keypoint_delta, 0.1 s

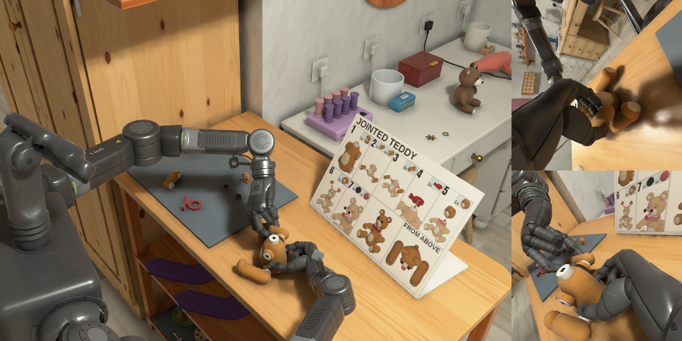R 59 988 943, -81 40 43, 45 -4 89, 35, tips 22 5 125, 16 64 123, 7 45 63, -11 43 56, -22 42 51. L 33 948 996, 44 87 -24, 48 0 88, 23, tips 15 -23 125, 23 -61 124, 6 -61 125, -10 -43 56, -22 -42 51. Base. Camera 1028, 0 61 80, 100 1 0

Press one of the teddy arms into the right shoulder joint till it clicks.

R500505509507501514495502489t498556484i505470486m500500501r501501500l500500500 L499500490492501483505500510t502473492i500505498m499506497r500500500l501501500 B500500500
